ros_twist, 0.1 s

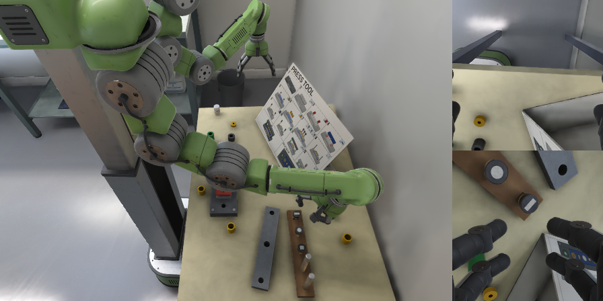R 485 -191 116, -25 30 -92, -71 59 38, 35, tips 18 -25 146, 18 25 146, -18 25 146, -18 -25 147. L 315 428 162, 0 0 -100, 100 8 0, 126, tips 18 74 147, 18 -74 147, -18 -74 147, -18 74 147. Base. Camera 298 -644 927, -8 63 -77, 100 7 -5

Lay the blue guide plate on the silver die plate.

right_twist: {linear: {x: 0.050, y: 0.097, z: -0.041}, angular: {x: 0.53, y: -0.04, z: 1.17}}
right_gripper: {position: 0.034}
right_thumb: {thumb_x: 0.000, thumb_y: 0.000, thumb_z: 0.000}
right_index: {index_x: 0.000, index_y: 0.000, index_z: 0.000}
right_middle: {middle_x: 0.000, middle_y: 0.000, middle_z: 0.000}
right_ring: {ring_x: 0.000, ring_y: 0.000, ring_z: 0.000}
left_twist: {linear: {x: 0.000, y: 0.000, z: 0.000}, angular: {x: 0.00, y: 0.00, z: 0.00}}
left_gripper: {position: 0.126}
left_thumb: {thumb_x: 0.000, thumb_y: 0.000, thumb_z: 0.000}
left_index: {index_x: 0.000, index_y: 0.000, index_z: 0.000}
left_middle: {middle_x: 0.000, middle_y: 0.000, middle_z: 0.000}
left_ring: {ring_x: 0.000, ring_y: 0.000, ring_z: 0.000}
cmd_vel: {linear: {x: 0.000, y: 0.000}, angular: {z: 0.00}}
